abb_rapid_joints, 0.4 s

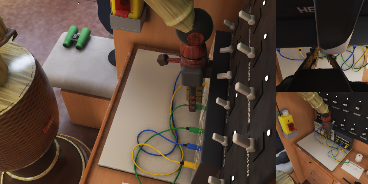R joints -13 20 31 86 -3 35 12, 654 134 962, 15 0 -99, 6 -100 1, 26. Torso joints 260. Camera 638 -366 1648, -18 57 -80, 95 30 0
MoveAbsJ [-12.8,19.9,30.7,85.9,-2.9,34.7,11.5], vmax, fine, tool0;
g_MoveTo 25.6;
Set_torso [259.7];

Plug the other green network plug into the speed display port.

MoveAbsJ [-13.2,13.1,30.5,90.9,-3.0,36.3,11.8], vmax, fine, tool0;
g_MoveTo 65.7;
